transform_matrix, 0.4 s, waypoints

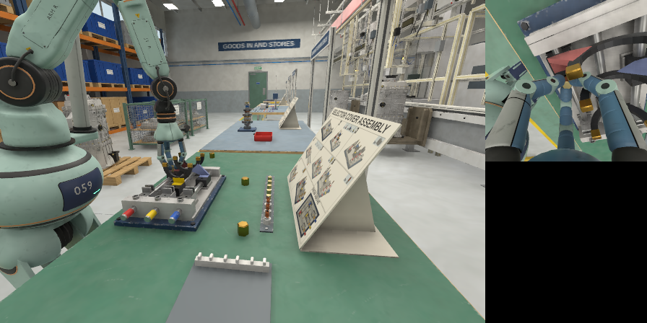R 296 144 881, 0 0 -100, 65 -76 0, 7, tips 0 -10 145, 11 6 146, -10 6 146. Base. Camera 646 -556 1120, -14 95 -29, 99 14 -2
matrix: 0.763 0.646 0.001 0.296 0.646 -0.763 -0.002 0.144 0.000 0.002 -1.000 0.881; gripper: 0.007; thumb: 0.000 -0.010 0.145; index: 0.011 0.006 0.146; middle: -0.010 0.006 0.146
base: 0.000 0.000 0.000

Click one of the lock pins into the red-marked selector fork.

matrix: 0.763 0.646 0.002 0.295 0.646 -0.763 -0.002 0.145 0.000 0.003 -1.000 0.871; gripper: 0.018; thumb: 0.000 0.012 0.131; index: -0.017 -0.009 0.124; middle: 0.018 -0.010 0.124
